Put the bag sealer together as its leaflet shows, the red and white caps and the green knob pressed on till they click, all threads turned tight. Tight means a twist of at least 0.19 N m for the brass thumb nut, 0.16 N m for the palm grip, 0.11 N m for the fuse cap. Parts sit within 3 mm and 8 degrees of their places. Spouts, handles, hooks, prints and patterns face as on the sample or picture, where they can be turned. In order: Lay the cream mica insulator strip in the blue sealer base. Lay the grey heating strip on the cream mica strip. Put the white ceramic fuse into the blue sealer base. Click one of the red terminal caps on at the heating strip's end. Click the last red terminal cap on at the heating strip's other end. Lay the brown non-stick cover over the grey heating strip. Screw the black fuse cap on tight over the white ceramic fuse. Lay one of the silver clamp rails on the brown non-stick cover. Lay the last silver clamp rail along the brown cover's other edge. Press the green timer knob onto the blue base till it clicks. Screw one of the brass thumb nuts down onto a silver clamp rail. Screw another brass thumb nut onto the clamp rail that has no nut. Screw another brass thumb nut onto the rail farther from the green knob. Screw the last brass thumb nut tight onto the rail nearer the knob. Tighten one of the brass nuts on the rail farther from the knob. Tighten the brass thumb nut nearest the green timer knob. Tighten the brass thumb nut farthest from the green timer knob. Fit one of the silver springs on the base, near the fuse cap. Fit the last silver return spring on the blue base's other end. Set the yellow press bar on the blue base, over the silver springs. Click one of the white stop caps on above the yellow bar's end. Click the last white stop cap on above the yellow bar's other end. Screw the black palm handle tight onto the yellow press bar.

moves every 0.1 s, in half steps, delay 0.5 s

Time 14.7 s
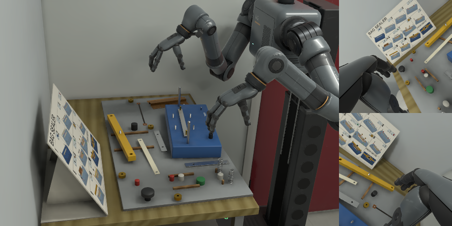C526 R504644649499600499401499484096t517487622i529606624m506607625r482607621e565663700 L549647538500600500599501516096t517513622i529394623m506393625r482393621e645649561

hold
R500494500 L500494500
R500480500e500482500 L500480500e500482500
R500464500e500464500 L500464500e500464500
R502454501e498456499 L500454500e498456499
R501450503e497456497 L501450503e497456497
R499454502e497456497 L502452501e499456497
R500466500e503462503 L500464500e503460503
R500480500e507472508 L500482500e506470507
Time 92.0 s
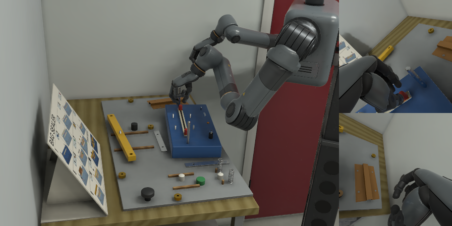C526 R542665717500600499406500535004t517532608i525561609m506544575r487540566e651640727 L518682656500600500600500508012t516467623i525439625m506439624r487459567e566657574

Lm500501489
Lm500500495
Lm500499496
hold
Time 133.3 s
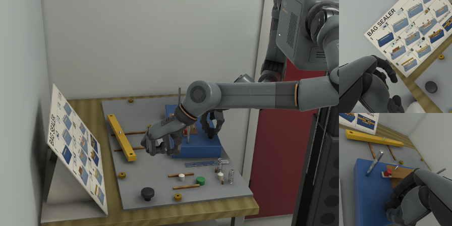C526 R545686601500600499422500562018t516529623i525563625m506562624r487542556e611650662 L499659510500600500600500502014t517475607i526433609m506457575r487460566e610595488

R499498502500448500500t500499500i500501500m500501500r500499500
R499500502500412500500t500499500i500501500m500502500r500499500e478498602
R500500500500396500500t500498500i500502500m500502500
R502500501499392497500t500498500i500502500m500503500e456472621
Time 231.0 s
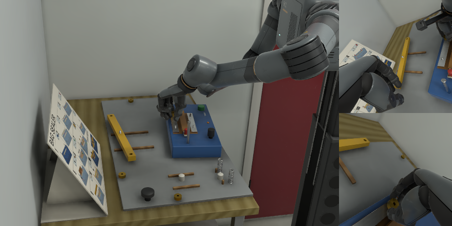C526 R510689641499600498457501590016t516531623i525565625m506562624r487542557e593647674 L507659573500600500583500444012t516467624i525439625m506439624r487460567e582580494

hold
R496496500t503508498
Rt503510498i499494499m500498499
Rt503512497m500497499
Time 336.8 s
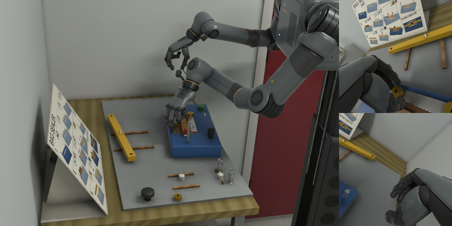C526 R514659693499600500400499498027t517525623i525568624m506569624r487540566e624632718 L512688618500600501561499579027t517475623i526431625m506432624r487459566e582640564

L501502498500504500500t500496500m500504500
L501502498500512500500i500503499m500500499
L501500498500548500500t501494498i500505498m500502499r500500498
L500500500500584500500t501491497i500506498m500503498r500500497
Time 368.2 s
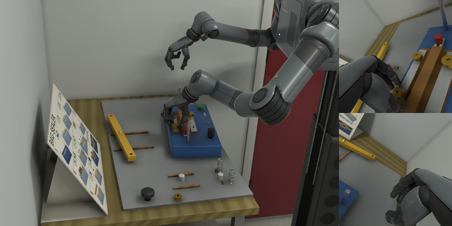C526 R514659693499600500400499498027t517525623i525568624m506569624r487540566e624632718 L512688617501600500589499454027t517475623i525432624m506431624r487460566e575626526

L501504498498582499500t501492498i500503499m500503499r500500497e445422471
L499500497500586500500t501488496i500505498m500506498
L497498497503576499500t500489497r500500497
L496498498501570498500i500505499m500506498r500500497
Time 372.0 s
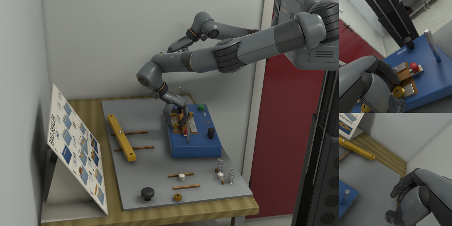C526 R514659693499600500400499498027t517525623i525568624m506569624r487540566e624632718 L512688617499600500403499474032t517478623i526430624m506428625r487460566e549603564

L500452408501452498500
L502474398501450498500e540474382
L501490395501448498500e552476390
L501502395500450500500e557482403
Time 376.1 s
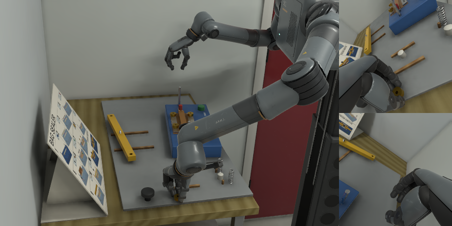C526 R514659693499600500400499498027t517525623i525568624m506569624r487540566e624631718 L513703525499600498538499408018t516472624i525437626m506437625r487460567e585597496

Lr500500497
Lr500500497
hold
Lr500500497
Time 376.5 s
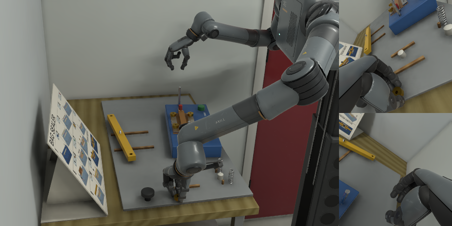C526 R514659693499600500400499498027t517525623i525568624m506569624r487540566e624632718 L513703525499600498538499408016t517471624i525438625m506438624r487459565e585597496

L501492503
L502476505
L502456519r500499498e501462487
L508438541500502500500
L510428560t501489498
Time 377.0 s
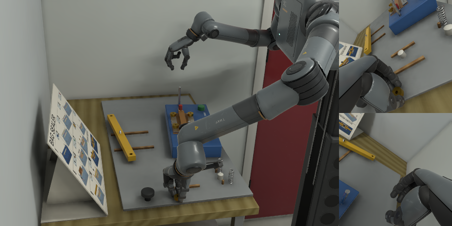C526 R514659693499600500400499498027t517525623i525568624m506569624r487540566e624631718 L513703525499600498538499408016t517471624i525438625m506438625r487459561e585597496

L513430574r500499499
L516434580t501489497
L516438582501502498500t501488497i499508498m500505498r500499499
L515442584t501487496i499508497m500506497e490464502
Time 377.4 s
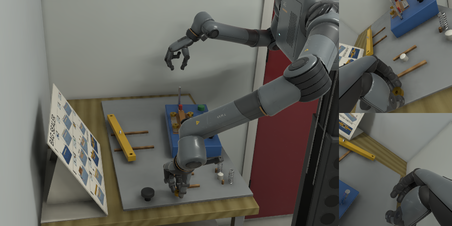C526 R514659693499600500400499498027t517525623i525568624m506569624r487540566e624632718 L513698527499600498538499408016t517471624i525438625m506438625r487459558e586592494

L515446588i499509497
L514450590502502501500
L518454592t502486496i499508498m500505498
L517456593
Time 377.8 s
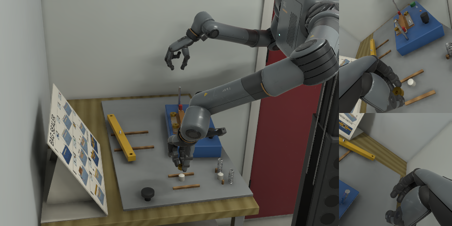C526 R514659693499600500400499498027t517525623i525568624m506569624r487540566e624632718 L516683542499600498538499407016t516471624i525438625m506438625r487458557e587581492

L516460595500502500500
L518466596
L517472598
L518482600
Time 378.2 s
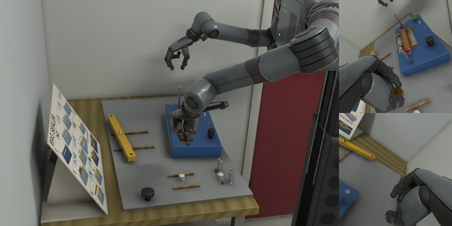C526 R514659693499600500400499498027t517525623i525568624m506569624r487540566e624632718 L519671561499600499536499407016t516471624i525439625m506438624r486457556e585575492

L518492600501502498500e450536537
L519510599e448548547
L517532593e453558551
L514556576502500501500
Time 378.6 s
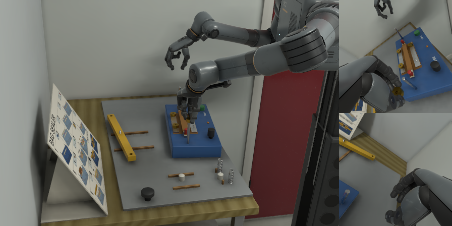C526 R514659693499600500400499498027t517525623i525568624m506569624r487540566e624632718 L523662582499600498535499406016t516470624i525438625m506438624r486457556e580576495

L510578555
L507584534502502501500
L505572513
L501548503
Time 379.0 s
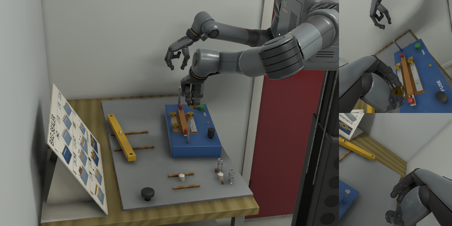C526 R514659693499600500400499498027t517525623i525568624m506569624r487540566e624632718 L527661605500600498534499406016t516470624i525438625m506438624r486457556e569585504

L500522500
hold
hold
hold
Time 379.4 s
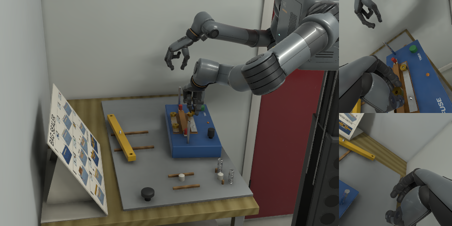C526 R514659693499600500400499498027t517525623i525568624m506569624r487540566e624632718 L530676618500600499533499406016t516470624i525438625m506438624r486457556e564600514

L501506498
L498512499503500499500
L500516500
L500514500
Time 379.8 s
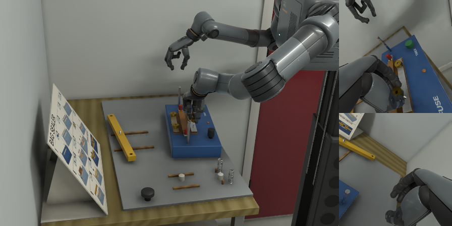C526 R514659693499600500400499498027t517525623i525568624m506569624r487540566e624632718 L530682619500600499533499406016t516470624i525438625m506438624r486457556e565604516

L500512500
L500508500
L500508500
L500508500
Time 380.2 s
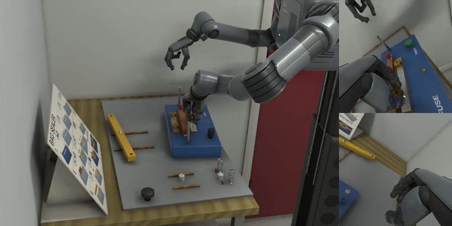C526 R514659693499600500400499498027t517525623i525568624m506569624r487540566e624632718 L530684619500600501533500406016t516470624i525438625m506438624r486457556e565605516

hold
hold
hold
L500502500497504501500
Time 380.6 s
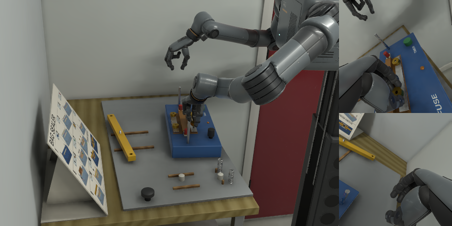C526 R514659693499600500400499498027t517525623i525568624m506569624r487540566e624632718 L530686619500600501533500406016t516470624i525438625m506438624r486457556e565607516

L502506501497510501500
L502504501499528502500
L503504499500546500500
L501504498498554499500
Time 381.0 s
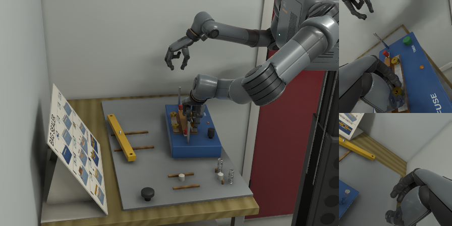C526 R514659693499600500400499498027t517525623i525568624m506569624r487540566e624632718 L530687619500600500533500406016t516470624i525438625m506438624r486457556e565607517

L499504497498554499500t502487497i499508497e453440547
L499504497498556499500e478486534
L501502498498558499500e496528523
L501502498501560498500t500487496m500504499
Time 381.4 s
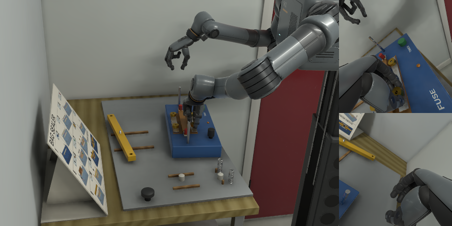C526 R514659693499600500400499498027t517525623i525568624m506569624r487540566e624632718 L530688619499600500513500401016t517470624i525439625m506438624r486457556e559599520

L500502496501574498500
L501502498498592499500
L501502498498600499500
L501502498498602499500e478510593
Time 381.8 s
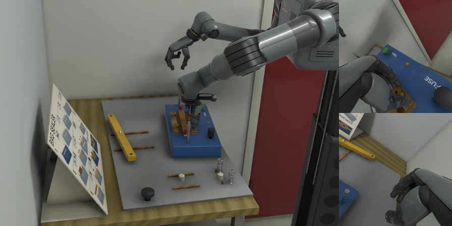C526 R515659693499600500400499498027t517525623i525568624m506569624r487540566e624632718 L530688619498600499476499403016t518470624i525438625m506438624r486457556e553591527

L501502498498604499500
L501502498498602499500
L501502498497602501500e493496587
L501502498497604501500
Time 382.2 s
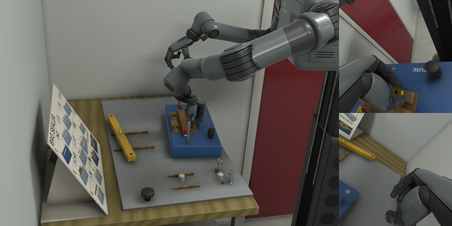C526 R514659693499600500400499498027t517525623i525568624m506569624r487540566e624632718 L530688618498600500425499434016t517470623i525438625m506438624r486457556e551599536

L498502499497602501500
L498502499497602501500e500486548
L498502499497602501500
L500502500497600501500
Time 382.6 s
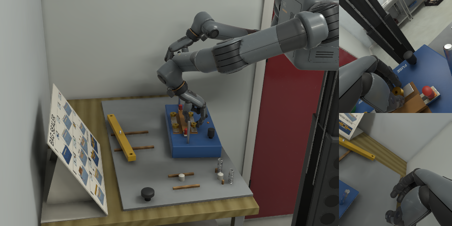C526 R514659693499600500400499498027t517525623i525568624m506569624r487540566e624632718 L530688618499600502400499505016t516471623i525439625m506438624r486457556e548600554

L501502498499568502500
L501502498500526500500
L501502498500504500500
hold
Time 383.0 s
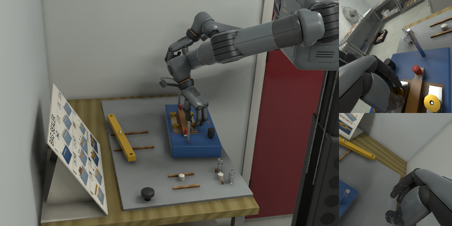C526 R514659693499600500400499498027t517525623i525568624m506569624r487540566e624632718 L529688618499600501433498574016t516471623i525439625m506438624r486457556e547598568

Lt501488497i500507498
L501498498t500495499i500503499m500502499
L502496501500496500500t500501500i500499500m500499500
L502496501500494500500t500501500e499492502
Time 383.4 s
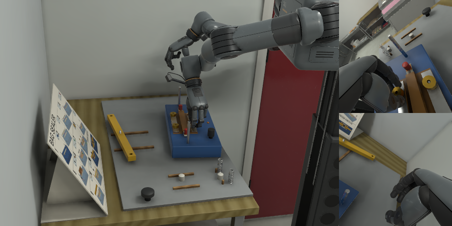C526 R514659693499600500400499498027t517525623i525568624m506569624r487540566e624632718 L529688618500600501467499594016t517471623i525439625m506438624r486457556e547595571

L502496501500492500500t500502500i500498500m500498500
L502498501500460500500t500502500i500498500m500498500
L502500501502420501500t500504500i500496500m500496500
L501500498500400500500t500502500i500497500
L497500497500396500500i500496500m500497500r500501502e499510462
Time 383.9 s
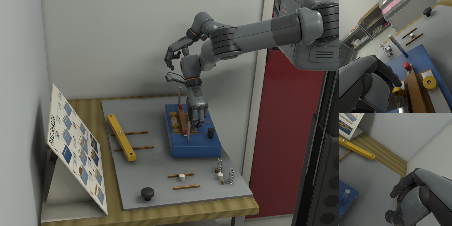C526 R514659693499600500400499498027t517525623i525568624m506569624r487540566e624632718 L529688619500600501465499594018t517472624i525437625m506437624r486457556e547595571

L497500497500396500500t500499500m500498500r500501505
L499500497500396500500r500503506
L501500498502396501500r500502506e503506420
L503500499502396501500r500501505
